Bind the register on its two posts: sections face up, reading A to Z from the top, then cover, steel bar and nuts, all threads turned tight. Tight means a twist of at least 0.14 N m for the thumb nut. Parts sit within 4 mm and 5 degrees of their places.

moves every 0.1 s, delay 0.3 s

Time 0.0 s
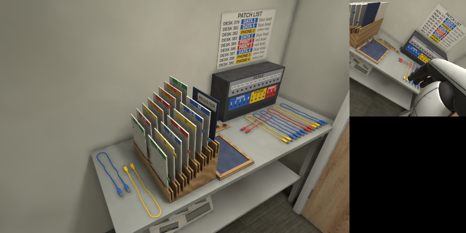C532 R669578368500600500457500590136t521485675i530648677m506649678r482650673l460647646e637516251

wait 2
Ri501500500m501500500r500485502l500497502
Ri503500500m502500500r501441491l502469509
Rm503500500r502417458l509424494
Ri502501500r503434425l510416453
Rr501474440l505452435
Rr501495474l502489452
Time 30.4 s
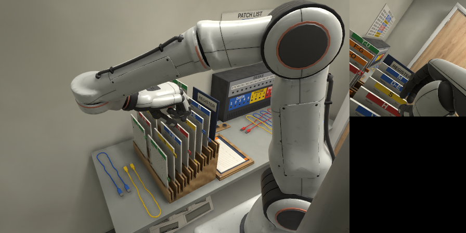C532 R499594395540588524576453545011t522550677i534583678m509583678r486557594l470555585e546518333

hold
R501499500500500500500
hold
hold
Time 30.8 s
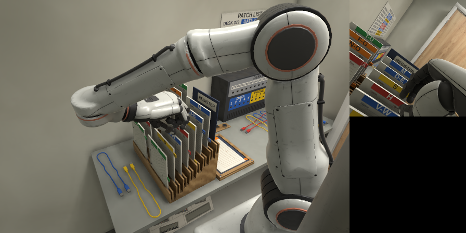C532 R499599394541588524575452545011t522550677i534583678m509583678r486557594l470555585e542519334

hold
hold
R502500501
R503500502
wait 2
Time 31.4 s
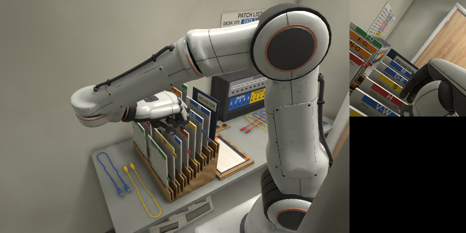C532 R499599394541588525575452545011t522550677i534583678m509583678r486557594l470555585e542519334

hold
R503509500
R504518500500499501500
R503521500
R501518500
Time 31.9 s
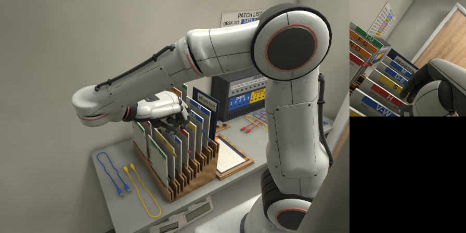C532 R499600394541588525575452545011t522550677i534583678m509583678r486557594l470555585e542519334

R500514499
R500511499
R500510499
R500511499t500503500i500498500m500497500
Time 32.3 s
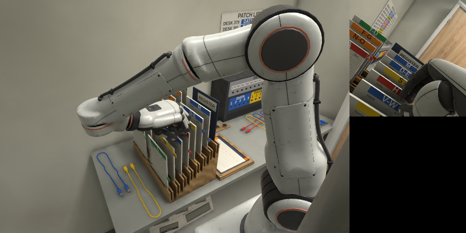C532 R500608394541588525575452546011t522550677i534583678m509583678r486557594l470555585e539519335

R502511500t500506500i500496501
Ri500496500m500496500
Rt500499500i500494500m500501501
Rt500506498i499496499m500499499
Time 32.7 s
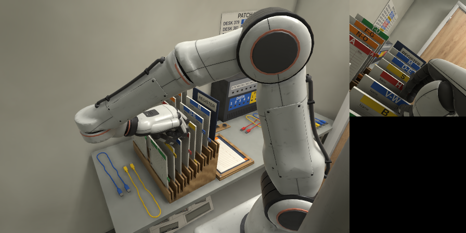C532 R498611393541587526575451545010t522551677i534582678m509582678r486557594l470555585e536520335

Rt501517494i498492497m499494497r500500497l500501497
Rt503527490i497488495m499490495r500500496l501500496
Rt503529488i497487494m499488494r500500496l501501496
Rr500500496l501501496
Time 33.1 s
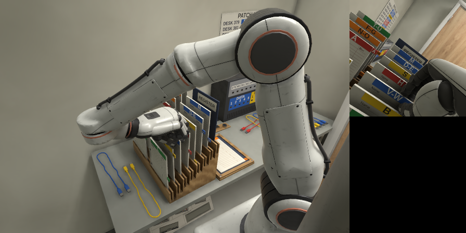C532 R498613393541588525575452546004t521554677i534578679m509579677r486557594l470555584e537520335

Rt503528489i497487495r499500496
Rm499488494r499500496l500501497
Rr500501496l500501497
hold
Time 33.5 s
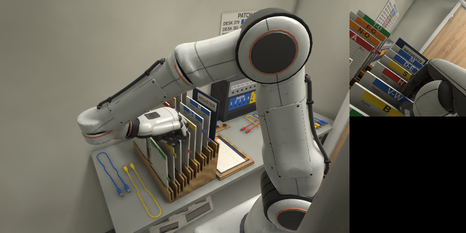C532 R498613393540588525575453546001t521556676i534578678m509578677r486557589l470556579e537520335

R502498501500499501500r500501496l500501497
R504493502497499505500
R506487503493500511500
R509479505490500518500r499502498l500501498
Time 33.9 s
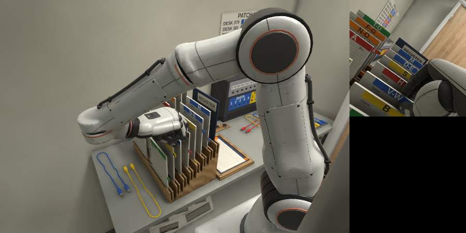C532 R498613393540588525575453546001t521556676i534578678m509578677r486558584l470558575e537520335

R512472507487500523500
R514465507488500521500m499492496
R512461506491500517500r500502499
R512450507493500513500
